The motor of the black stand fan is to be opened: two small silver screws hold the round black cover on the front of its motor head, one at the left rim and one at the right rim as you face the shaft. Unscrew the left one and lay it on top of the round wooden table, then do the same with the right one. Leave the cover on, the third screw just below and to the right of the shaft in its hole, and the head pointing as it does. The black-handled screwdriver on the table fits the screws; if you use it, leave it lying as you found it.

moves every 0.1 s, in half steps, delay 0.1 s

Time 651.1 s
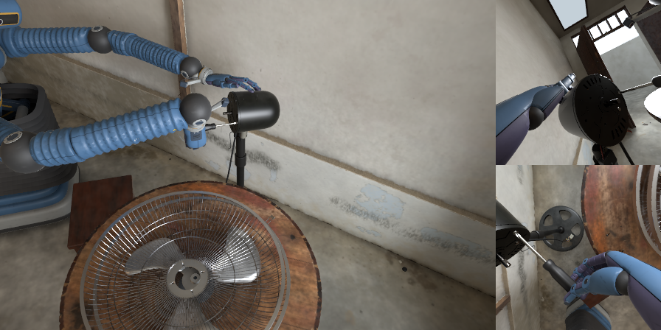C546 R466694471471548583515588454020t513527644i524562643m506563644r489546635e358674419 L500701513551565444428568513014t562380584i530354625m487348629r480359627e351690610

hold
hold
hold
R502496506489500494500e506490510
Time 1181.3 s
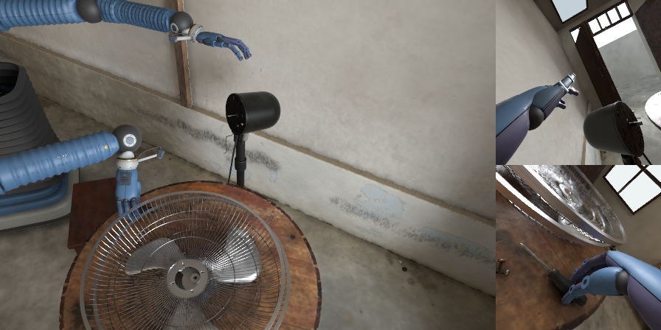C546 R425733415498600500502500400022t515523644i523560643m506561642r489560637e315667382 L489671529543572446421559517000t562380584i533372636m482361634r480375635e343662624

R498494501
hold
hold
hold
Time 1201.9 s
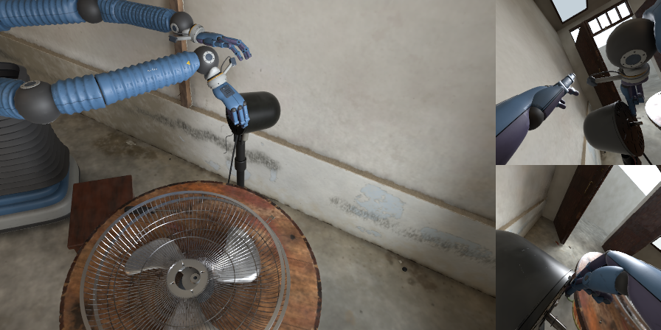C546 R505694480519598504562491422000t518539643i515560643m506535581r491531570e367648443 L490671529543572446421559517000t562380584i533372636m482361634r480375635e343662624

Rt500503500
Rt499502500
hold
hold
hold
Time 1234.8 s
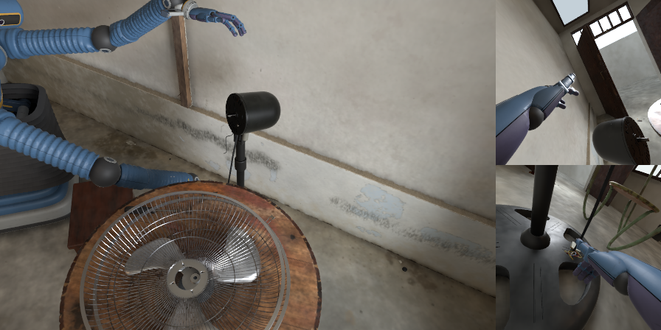C546 R469885509526596504516500401000t572610590i523584642m506584643r490585637e377752473 L484651534543573446421559517000t562380584i533372636m482361634r480375635e351692616

hold
hold
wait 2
R498496501
R498502501 L496496502
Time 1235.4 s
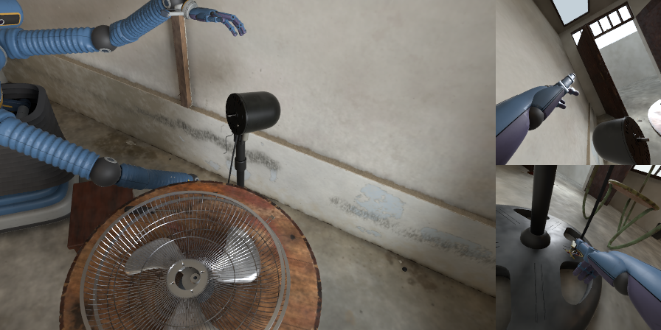C546 R469886509527596504515500401000t572610590i523584642m506584643r490585637e376754475 L484651534543572446421559517000t562380584i533372636m482361634r480375635e351692616

R498506501
R498506501
R499504503
R499506503
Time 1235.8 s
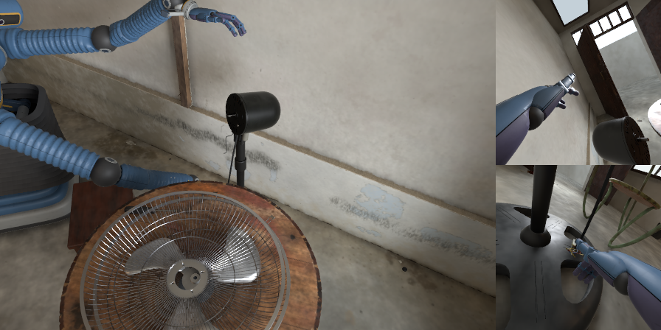C546 R469888509527596504515500401000t572610590i523584642m506584643r490585637e376756476 L484652534542573446421559517000t562380584i533372636m482361634r480375635e351692616

R498508501
R499508498
R498506501
R499506503
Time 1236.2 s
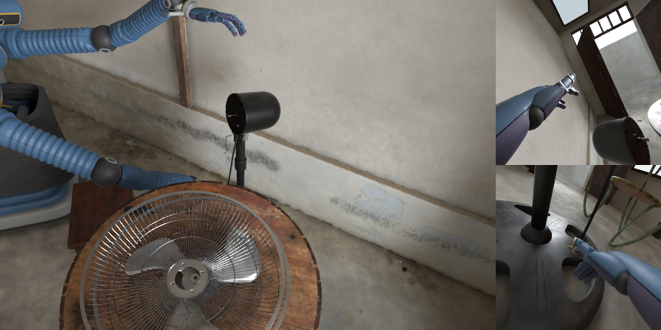C546 R469890509527596504515500401000t572610590i523584642m506584643r489585637e375758477 L484651534543572446421559517000t562380584i533372636m482361634r480375635e351692616

R499506503
R498506501
R498506501
R498506501
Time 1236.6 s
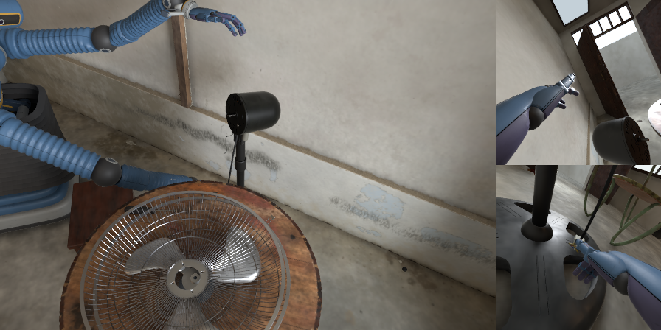C546 R469893510527596504515500401000t572610590i523584642m506584643r490585637e374760479 L484651534543572446421559517000t562380584i533372636m482361634r480375635e351692616

R498506501
R498506501
R498506501
R499506503
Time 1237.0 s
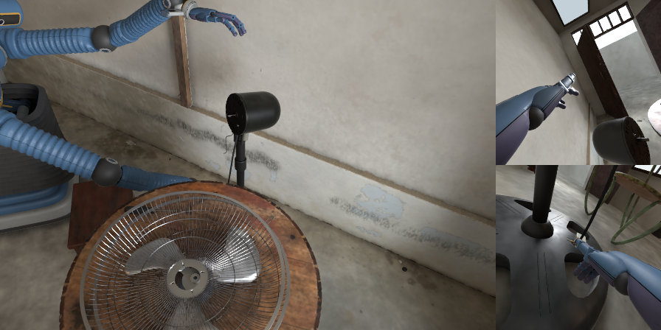C546 R469895510527596504515500401000t572610590i523584642m506584643r490585637e373762481 L484651534543572446421559517000t562380584i533372636m482361634r480375635e351692616

R499506503
R499506503
R498506501e493520529
R497504503e493518529
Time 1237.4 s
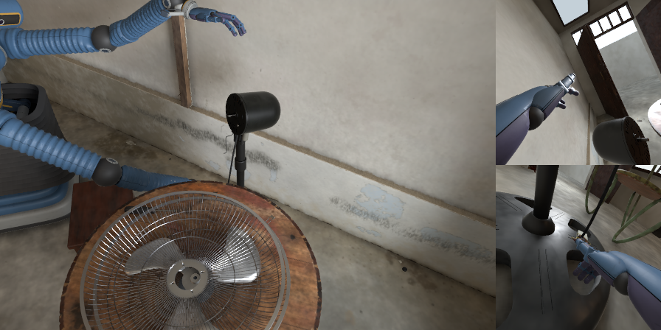C546 R469898511527596504515500401000t572610590i523584642m506584643r490585637e373764483 L484651534543572446421559517000t562380584i533372636m482361634r480375635e351692616

R496502506
R495500509
R496498510
R496496512
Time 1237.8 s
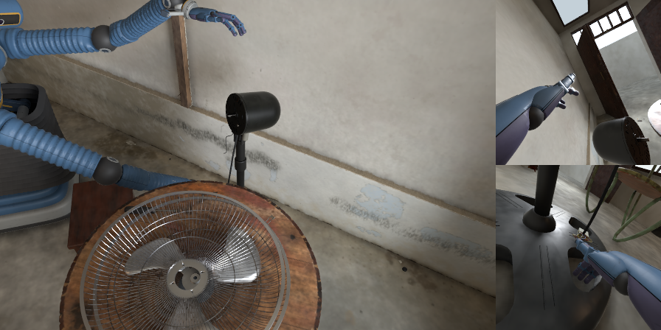C546 R468899512527596504515500401000t572610590i523584642m506584643r489585637e372765485 L484651534543572446421559517000t562380584i533372636m482361634r480375635e351692616

R496494510
R494494511
R494494511
R494494511
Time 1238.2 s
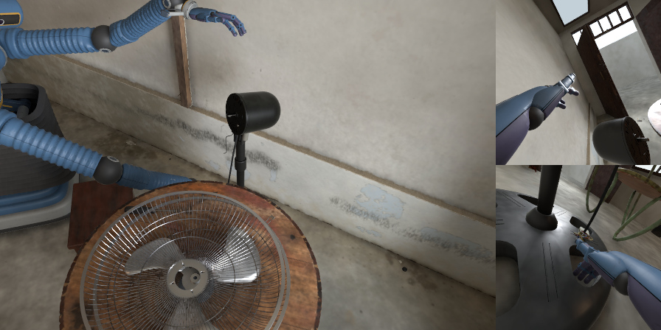C546 R468899514527596504515500401000t572610590i523584642m506584643r490585637e372765486 L484651534543572446421559517000t562380584i533372636m482361634r480375635e351692616

R496494510
R496494510
R496494510
R496494510
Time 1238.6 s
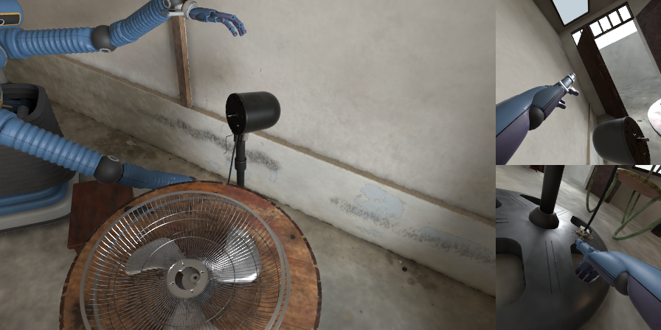C546 R467899517527596504515500401000t572610590i523584642m506584643r489585637e372765487 L484651534543572446421559517000t562380584i533372636m482361634r480375635e351692616

R496496512
R495496513m500499499
R493494516i500496499m501497498
R499494498500500500500i500492499m501494498r500500501
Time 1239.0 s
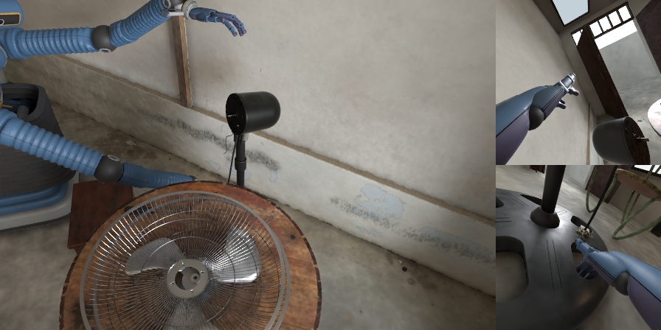C546 R466899518527596504515499401000t572610590i523588642m506587643r490586637e372766488 L484651534543572446421559517000t562380584i533372636m482361634r480375635e351692616

Ri499489499m500491498r500498501 L496496502
Ri499488499m499489498
R498494505i499490499m499491499r500499500
Ri499490500m499492500r500500499
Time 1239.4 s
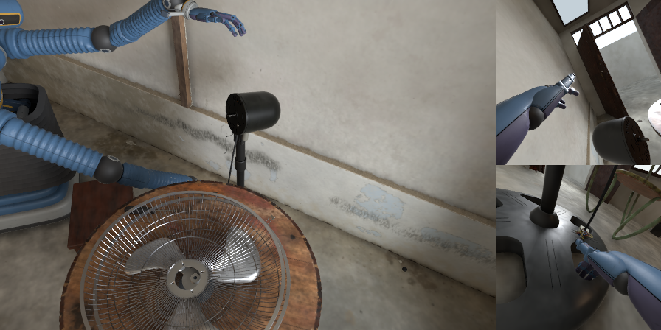C546 R467899517527596503515499401000t572610590i523584642m506584641r490585638e372766488 L484652534543572446421559517000t562380584i533372636m482361634r480375635e351692616

R497494508i499492500m499494501 L496496502
Ri499494500m499497501
R496496512i499496500m500499500
R498496516i499498499m501500499
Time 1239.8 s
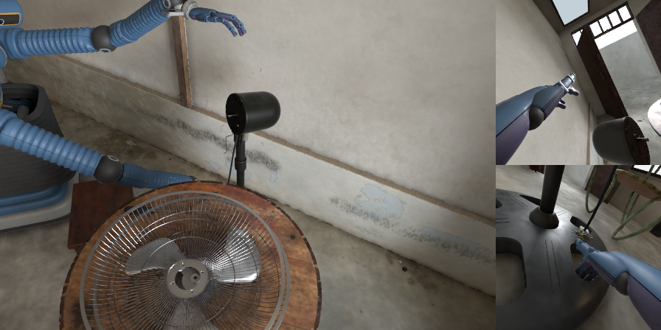C546 R467899517527596503515499401000t572610590i523583643m505583643r490585637e372766488 L484651534543572446421559517000t562380584i533372636m482361634r480375635e351692616

R499496520i499498499m502501498
R499496520i500496498
R498496522i501492499m502495498
R499494524i502488499m501490498r500497501
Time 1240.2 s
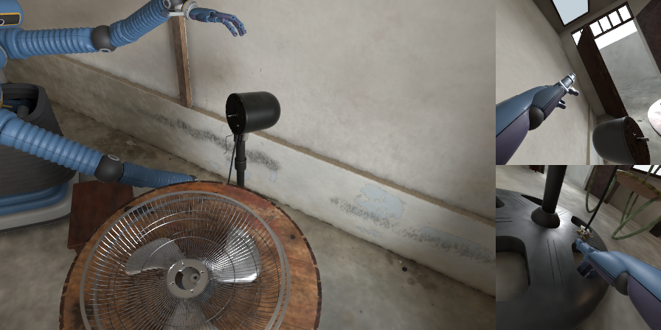C546 R467900519527596503514499401000t572610590i522589642m506590642r489588637e372767490 L484652534542572446421559517000t562380584i533372636m482361634r480375635e351692616

R500494526m500488499r500493501
R501494528i502487499m500488499r500490500
R501494530m499488499r500488499 L496494502
R500494530r500488498
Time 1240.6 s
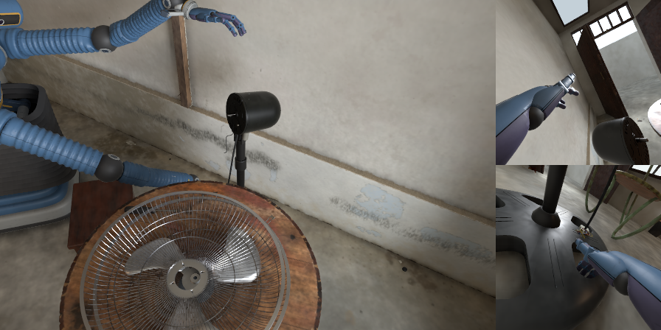C546 R467900520527596502514499401000t572610590i525590642m507590642r489587638e372767491 L484651534543572446421559517000t562380584i533372636m482361634r480375635e352692616

R500494532i499488500m498488498r501488498 L496496500
R498494533i498489500
R499494535i497489500m499488498r501488498
R499494535i497489500 L496496502
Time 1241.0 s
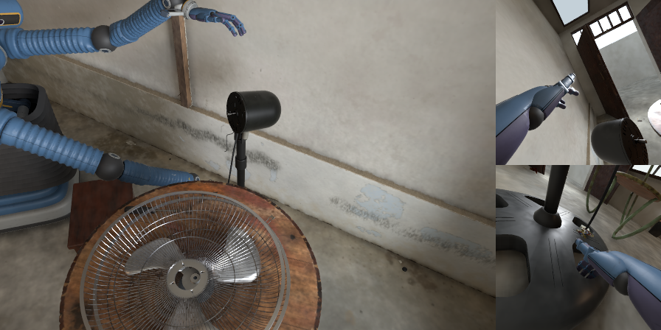C546 R468900522527596502514498401000t572610590i524589642m505589642r489586638e371768493 L484651534543572446421559517000t562380584i533372636m482361634r480375635e352692616

R497494534504498500500m501488499
R497494534i498488499m502488499r502489498
R498494533i499487499m502488499
R497494534i500487499m502488498r502489498
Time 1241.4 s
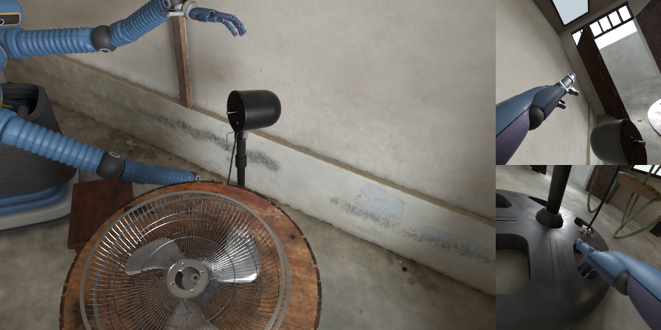C546 R468899525527596503515499401000t572610590i522590642m506589642r490586638e371768495 L484651534543572446421559517000t562380584i533372636m482361634r480375635e351692616

R497494534
R498494533i500487499m501487498r501490498
R499494535m500488498
R497494536m499488498r499492499
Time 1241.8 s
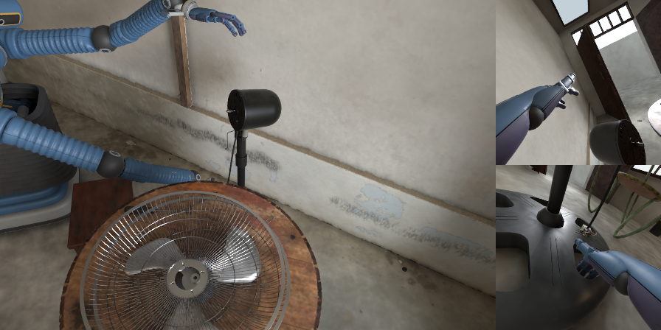C546 R468900527527596503514499401000t572610590i524589642m507588642r490584637e371769498 L484651534543572446421559517000t562380584i533372636m482361634r480375635e351692616

R497494534m498488498r499493499
R498494533i498488499m497488498r498494499
R497494534i497488499r499495499
R494494533r499496500
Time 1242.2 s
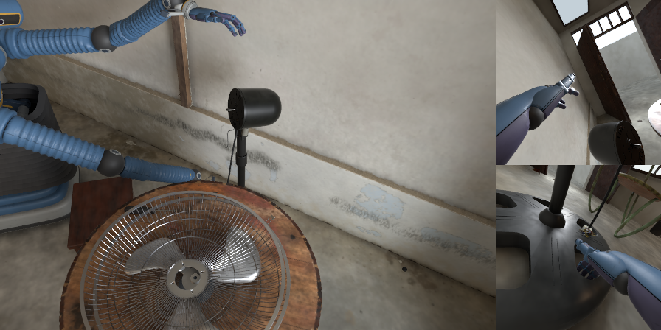C546 R469899530527596503514499401000t572610590i523590642m505588642r488584637e370770501 L484651534543572446421559517000t562380584i533372636m482361634r480375635e351692616

R494494528m501488498r501497500
R493494525i500487499m502488498r502498500
Ri502487499m503488498r504499499
Ri502487499m503488498r504499499
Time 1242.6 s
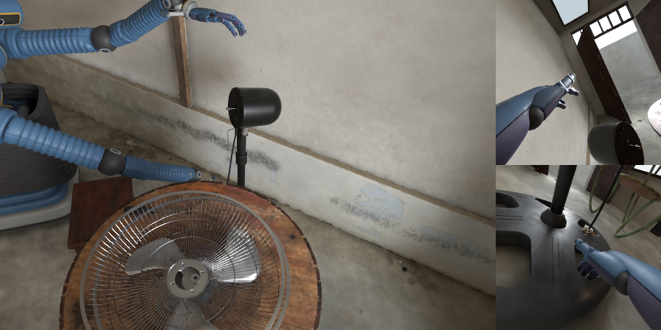C546 R469899532527596504515499401000t572610590i523590642m506588642r489585638e370770502 L484652534543572446421559517000t562380584i533372636m482361634r480375635e351692616

Rr503500499
Rm501488498r500501500 L496494502
R497494514i498489500m498488498r497502500
Ri496489500m497488498r496501501 L496496502
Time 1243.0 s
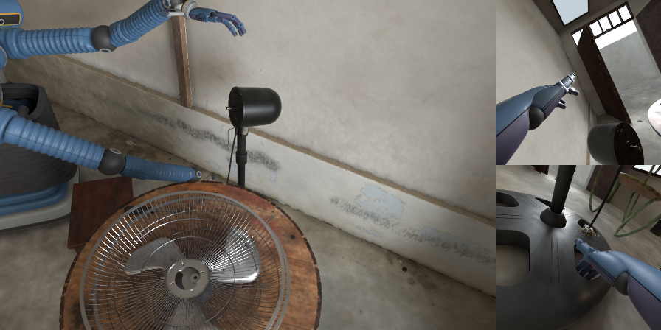C546 R469900533527596504515500401000t572610590i526589641m509586642r492585637e370770503 L484651534543572446421559517000t562380584i533372636m482361634r480375635e351692616

Ri494490500m495488498r498500500
Rm496488498
R493496514i496489500
R492496518i498489500m500489498
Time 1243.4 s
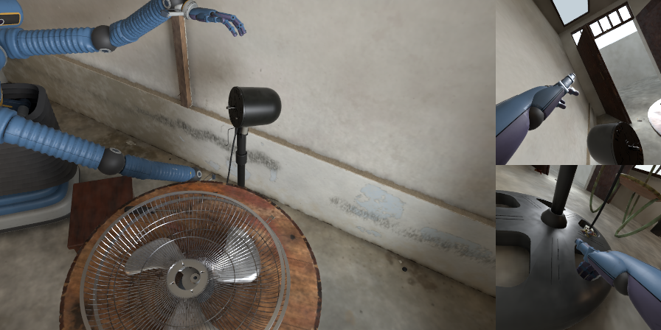C546 R469899533527596504515500401000t572610590i521588642m503585642r489585637e370770503 L484652534543572446421559517000t562380584i533372636m482361634r480375635e351692616

R494496522i501488500m502489498
R495496524i503487499m504489498
R496496528i504487499m504489498 L496494502
R497494529i503487499m504489498
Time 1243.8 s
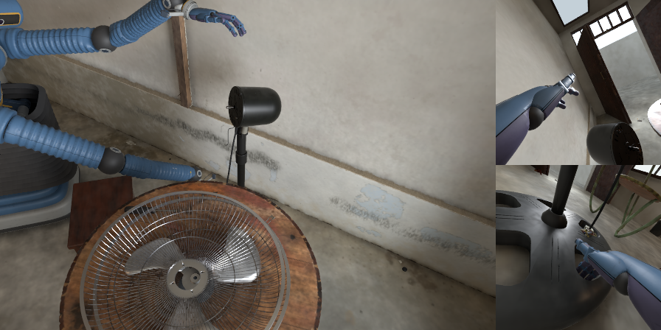C546 R469899534527596503515499401000t572610590i523588642m506585642r489585637e369771505 L484652534542572446421559517000t562380584i533372636m482361634r480375635e352692616

R497494529i502487499
R497494497500500500500m501488497 L496496502
R495494493500498500500i499487499m499487497
Ri496488499m496491498
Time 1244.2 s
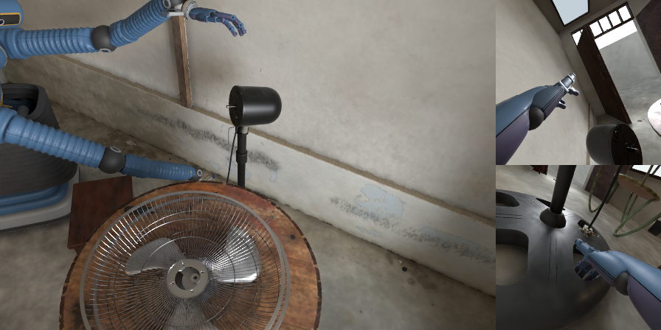C546 R469900534527596502513499401000t572610590i526582642m509580641r489585637e369771506 L484652534543572446421559517000t562380584i533372636m482361634r480375635e351692616

Ri495492499m496499500
R497494508i495493499m496503501 L496496502
Ri495495499m496507502
Ri496497500m497511502
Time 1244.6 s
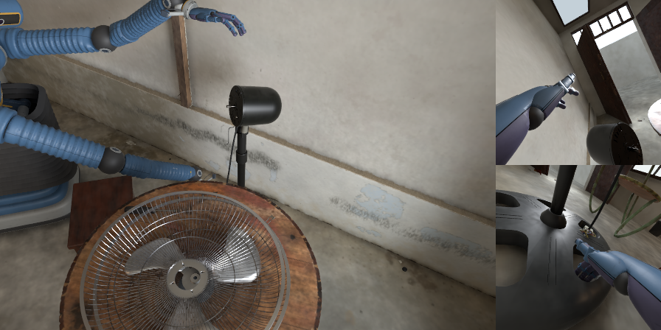C546 R469899534527596503514499401000t572610590i522583642m504581642r489585637e369771505 L484652534543572446421559517000t562380584i533372636m482361634r480375635e351692616

R494494507502498499500i499499500m501505501
R495494509i503501500m503499499 L496494502
R496494512i505501500m503496499
R498494516i505500500
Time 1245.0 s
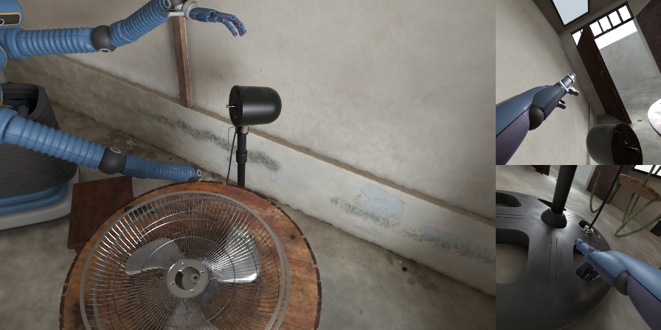C546 R469900535527596504515499401000t572610590i521586642m505587642r489585637e369771505 L484652534543572446421559517000t562380584i533372636m482361634r480375635e351692616

R500494515i505496500 L496496502
R500494515i503490500m501498500r500499501
R501494517i501488500m502495499 L496496500
R499492520i499487499m502493499r500497501
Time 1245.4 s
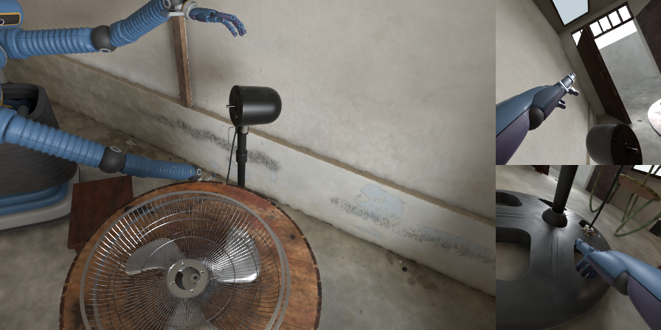C546 R469900536527596503514499401000t572610590i526590642m506587642r490586638e369772507 L484652534542572446421559517000t562380584i533372636m482361634r480375635e351692616

R500492522i498487499m501490499r500496501
R499492520503498501500i496487499m500488498r500495500
Ri496487499m500488498r499495499
Ri496487499m500487497r499497498
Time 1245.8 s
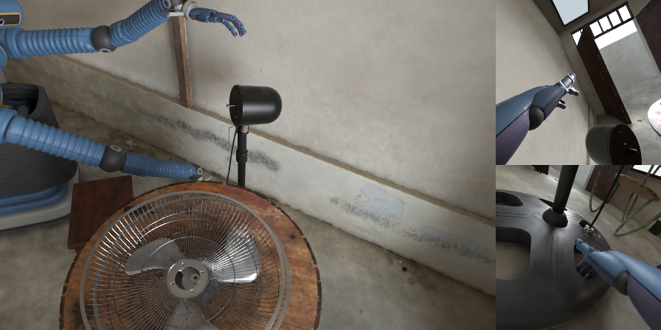C546 R469899537527596503514499401000t572610590i524589642m506586642r490584639e368772509 L484652534543572446421559517000t562380584i533372636m482361634r480375635e352692616

R495494515m500488497r499500498
Ri498487499r499502498
Ri499488499m500489498r500503498
Ri501487499r500504500
R495494513i502488499m500490498r501504501
Ri502488499m500492499r501500502
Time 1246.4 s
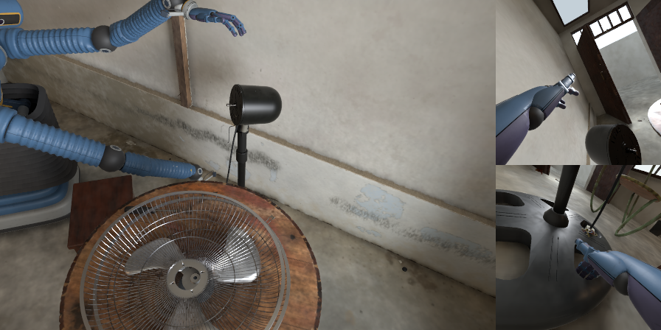C546 R469900538527596503515499401000t572610590i523587642m506583642r489587636e368772509 L484652534543572446421559517000t562380584i533372636m482361634r480375635e352692616

Ri501489500m500493499r500498501 L496494502
Rm500495499
R498490505i499490500m500497499
R499490492i497490500m500499499r500499500
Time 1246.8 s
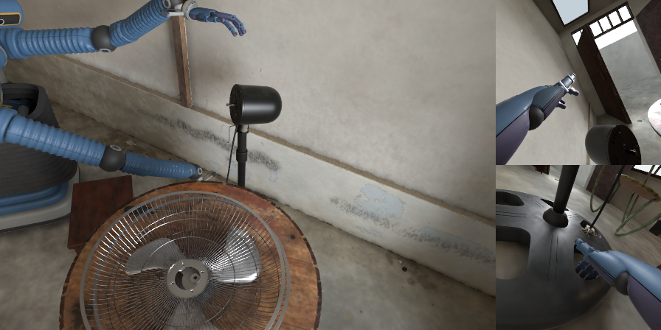C546 R469900538527596503514500401000t572610590i525587642m506583642r489586637e368772510 L484651534543572446421559517000t562380584i533372636m482361634r480375635e351692616

R500478478i496489500m500502500
R502462467i496492499m500505501
R501436465i498499499m500503501e526458433
R495414472i501506500e532440424 L496496502
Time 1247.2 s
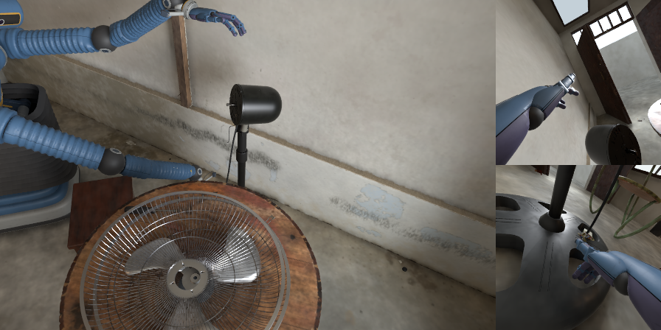C546 R469895533527596504515500401000t572610590i521576642m506585642r489585637e371769502 L484651534543572446421559517000t562380584i533372636m482361634r480375635e351692616

R488398477498492501500i502508501e531428414
R481392475497482503500e524426406
R476392473499476507500i501503500e516424403
R473392472499472507500e511424405
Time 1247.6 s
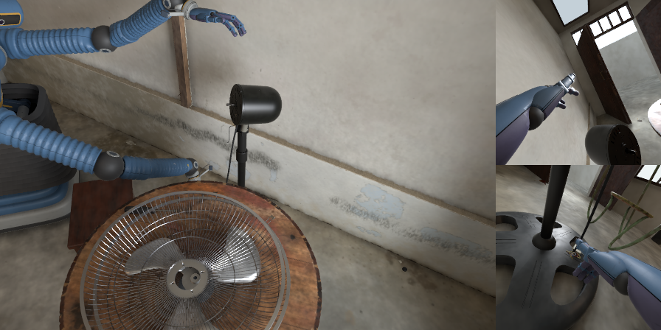C546 R467875528526596505523499403000t572610590i522584643m506585642r489585637e378752481 L484652534542572446421559517000t562380584i533372636m482361634r480375635e351692616

R471394471497470508500e504426410
R469394472497470508500e498430416 L496496502
R473392472497472508500e491430420
R473390472499472507500e488432423
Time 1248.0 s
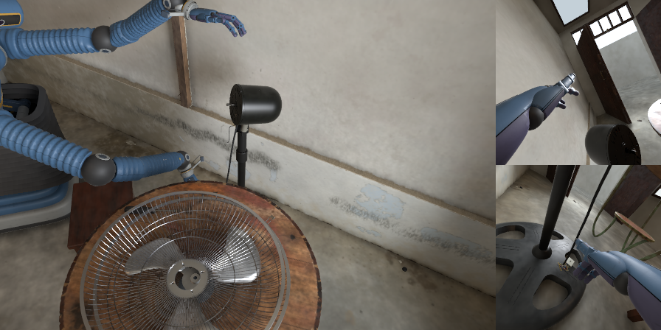C546 R460853523520598508543499410000t572610590i523584642m506585642r489585637e379734459 L484652534542572446421559517000t562380584i533372636m482361634r480375635e352692616

R471394473497470508500e483436427
R471396473497470508500e479440429
R476392473497470508500e477440434 L494490511e500496504
R479392474496470506500e474444437 L489488522e499490524
